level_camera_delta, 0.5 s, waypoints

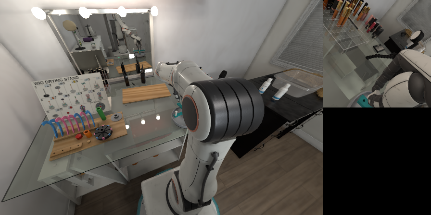R 135 494 614, 12 99 -2, 79 -8 61, 0, tips 21 53 177, 23 81 179, 9 64 90, -14 61 80, -32 60 73. Base. Camera 632, 0 69 72, 100 0 0

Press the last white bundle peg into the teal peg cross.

R500504500500500499500t501513496i502487496m500500500r500500500l501500500 B500500500
